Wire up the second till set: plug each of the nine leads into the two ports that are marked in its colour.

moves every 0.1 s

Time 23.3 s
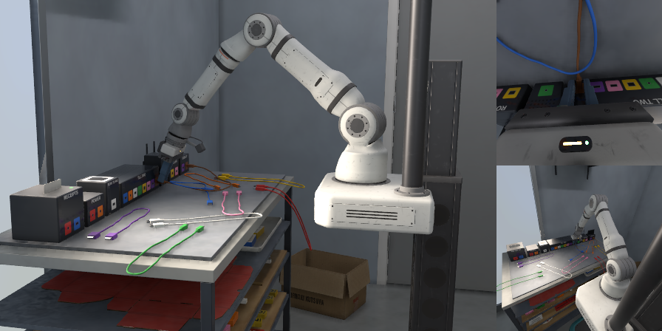C510 R430596749466594508478501402017e512476716

R506461497
R506455488500497500500
R504458476499492500516
R500474460500487499500
R496492448500483499500
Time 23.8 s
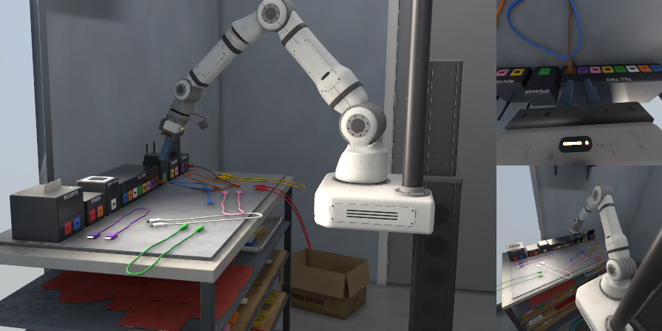C510 R432577740465594505488500401026e521465709

R494503441500481499500
R494504440500480500500
R495503441500480500500
R495503441499480500500
R494503441499481500500
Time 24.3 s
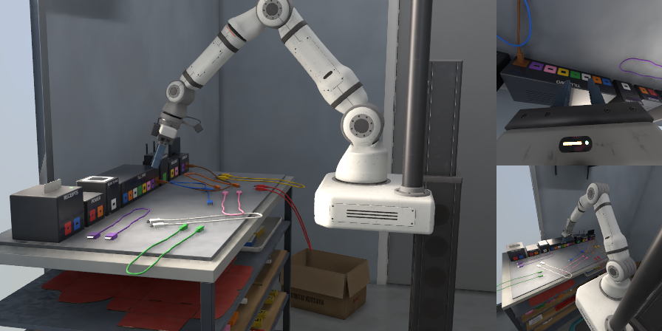C510 R429578711466594493521501402033e519464699

R495503440500481500500
R495503440500480500500
R495503440500480500500
R494503441499480500500
R495503441499481500500
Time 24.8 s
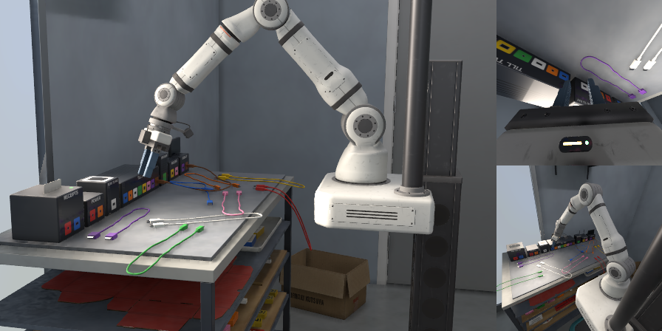C510 R427580681471594482553501415033e515465688

R494503441500481500500
R495503441500480500500
R495503441500480500500
R495503441499480500500
R494503441500481500500
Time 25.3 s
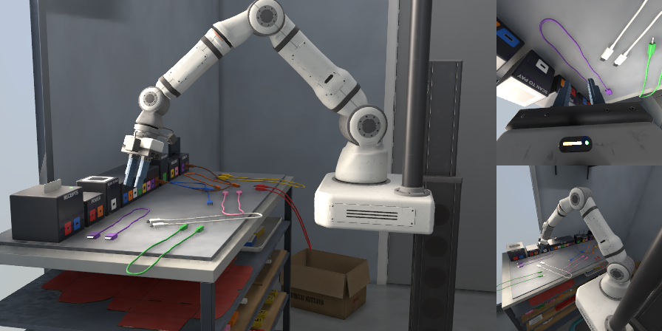C510 R424582651478594473578500438033e510470676

R495503441500481500500
R495503441500481500500
R495503441499480500500
R495505442499480500500
R495508445500482500500
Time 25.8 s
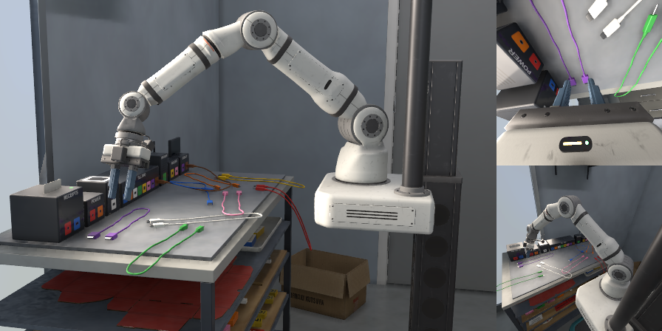C510 R421584622489594468595500468033e504480663

R497515458500486500500
R498522473500491500500
R499520489
R499513496
R500507500
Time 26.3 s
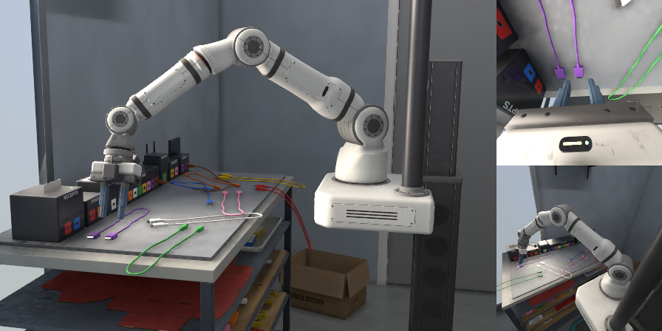C510 R420592609494594467598500482033e499490656

hold
R500501501
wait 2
R500500500
hold
R500503499
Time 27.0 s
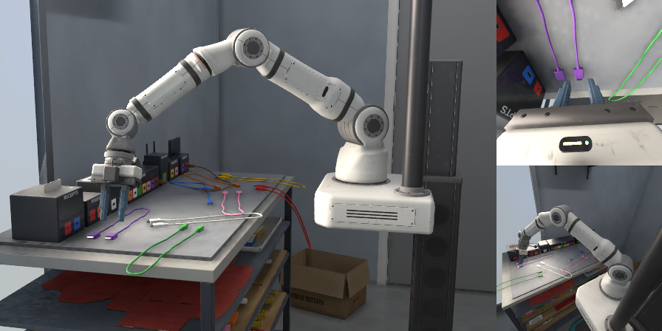C510 R420593609494594467598500481033e499490656

R500508499
R500515498500501500500
R500523498
R500524498500501500500
R500518499
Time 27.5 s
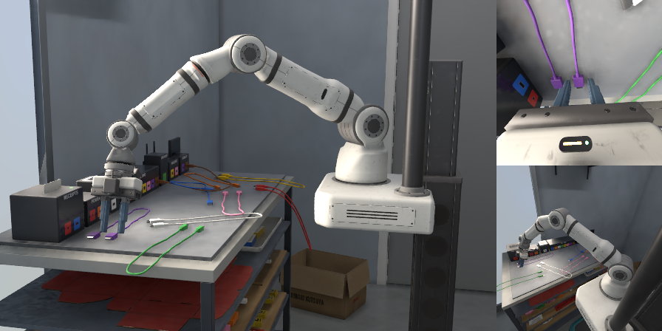C510 R420601609493594467598500480033e497495654

R500509500
R500504500
hold
R500504500500500500467
hold
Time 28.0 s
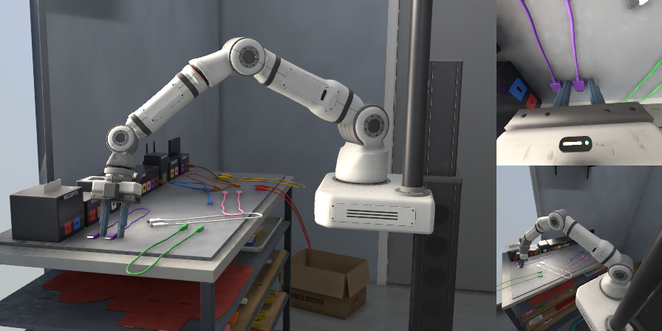C510 R420603608493594466598500480029e496496654

hold
hold
hold
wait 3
R498497500
R498488500
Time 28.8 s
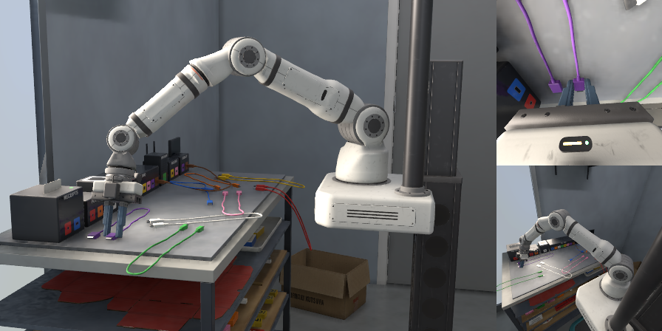C510 R420603608493594466598500480020e496496654

R499471500
R501455501
R502444503500501500500
R503442507500503500500
R509448521500510500500
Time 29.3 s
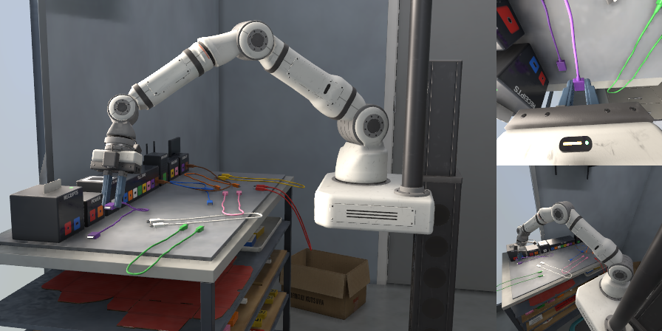C510 R420582610492594467598501478020e503484657

R514456536500517500500
R518465547500521499500
R519470551500522499500
R519477553500521500500
R518480556500519500500
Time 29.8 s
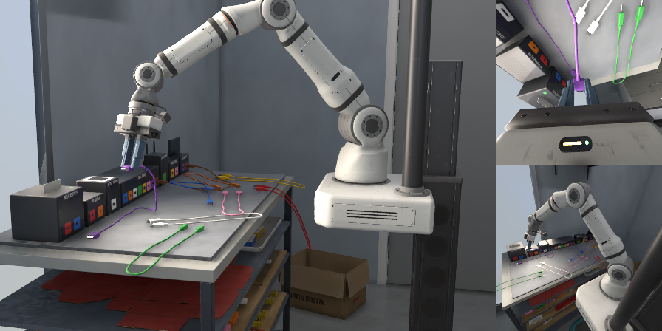C510 R428564631481594471585500447020e518464669

R517485558500516500500
R516489559500513499500
R515492560501512499500
R515492560501512500500
R515493560501512500500
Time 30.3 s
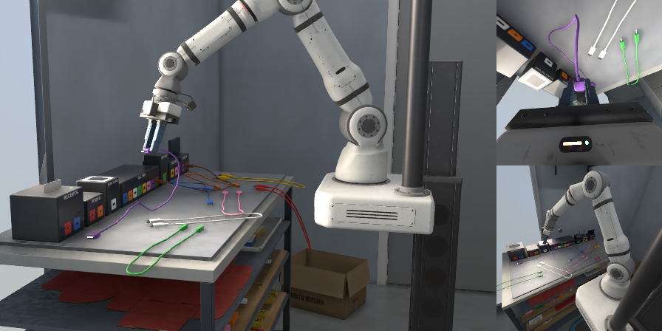C510 R436558661475594476570500428020e530455681

R516495560500512500500
R515497561500512500500
R515498561500512500500
R515499560501512500500
R514502560501511499500
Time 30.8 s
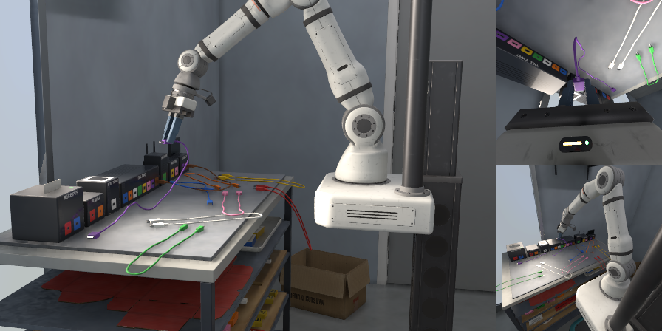C510 R444556691470594481553500415020e539450691

R513504560501511500500
R513506561500511500500
R514507561500511500500
R514508561500510500500
R513509560501510500500
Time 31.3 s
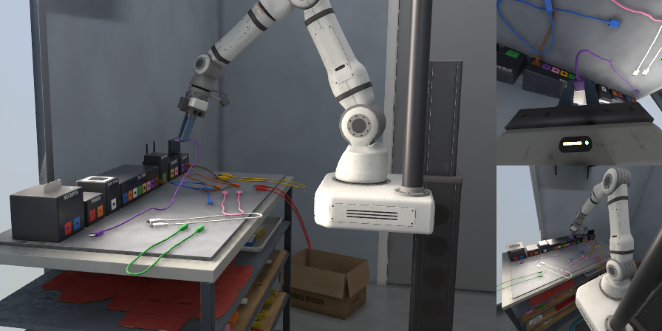C510 R451559721467594487537500407020e541451701

R512509560501511500500
R511510560501511500500
R511511561500511499500
R510511561500511500500
R509510561501511500500
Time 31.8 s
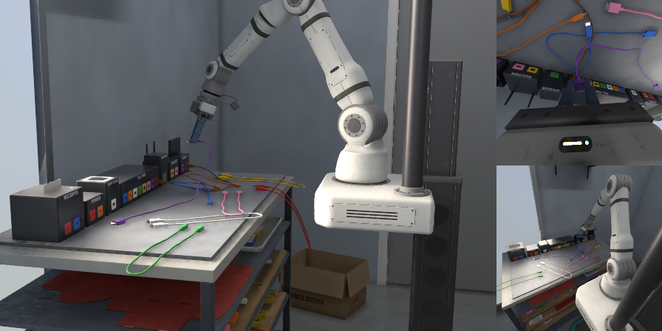C510 R457565752466594493519499402020e539455713

R508511560501512500500
R507511560501512500500
R506512561500512500500
R505512561500512500500
R505512561501512500500
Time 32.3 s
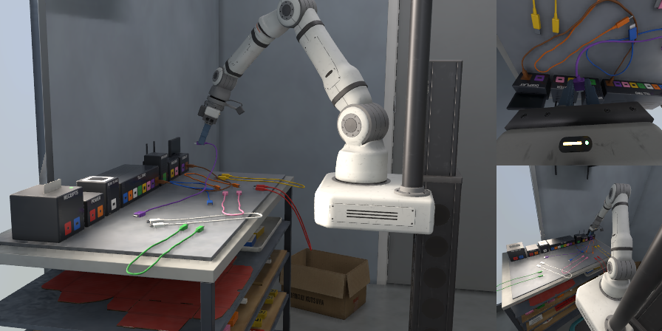C510 R460570782465594500498499400020e536463728

R504513560501512500500
R502517558501512500500
R498523555500511500500
R489535541500508500500
R481544526501505501500
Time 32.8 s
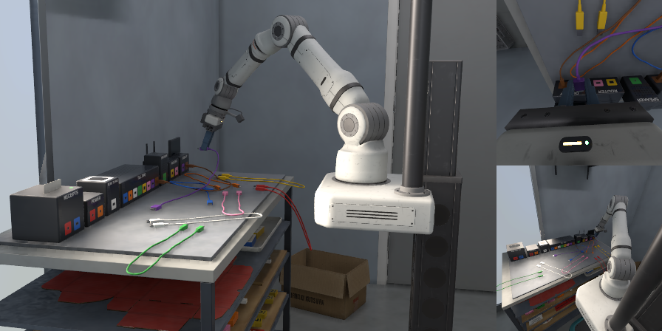C510 R460581810466594506480499402020e531478744

R479545512
R482537506
R488524502
R492514500
R496505500
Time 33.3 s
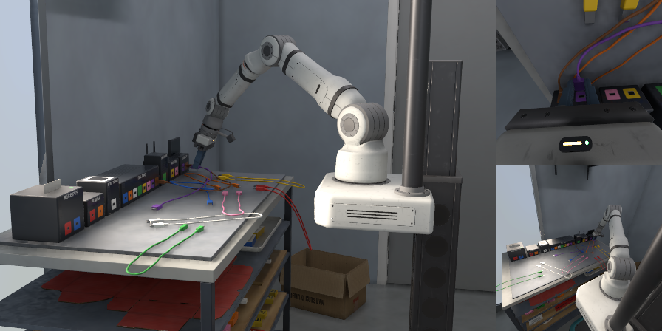C510 R452597814465593508478500402020e524491750

R498503500
R500501500
hold
hold
hold
hold
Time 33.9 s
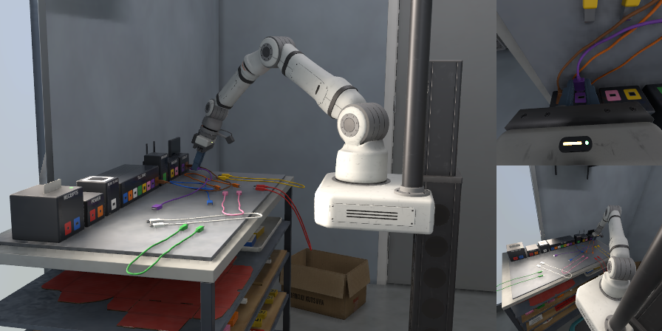C510 R452598814465593508478500402020e523492750

R496499500
R492499501
R489499501
R489499502
R489499502500500500500
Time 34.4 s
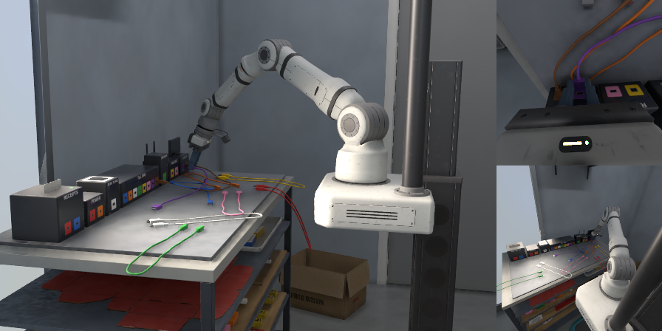C510 R448598814466594508478500402020e522494750

R489499502
R489500502500500501500
R489499503
R487500502501500503500
R486500502
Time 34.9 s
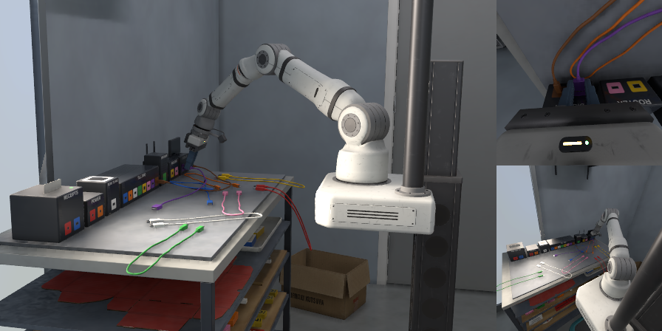C510 R445598815466594508478500402020e520498751

R487500502
hold
hold
R494499501
R497499500501500502500
R499499500500500501500
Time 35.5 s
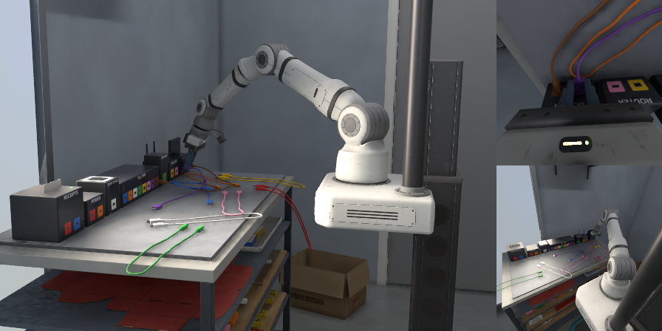C510 R444598815465593508478500402020e519498751

R501499499
R502499499500500500500
R503499499
hold
hold
R502499499
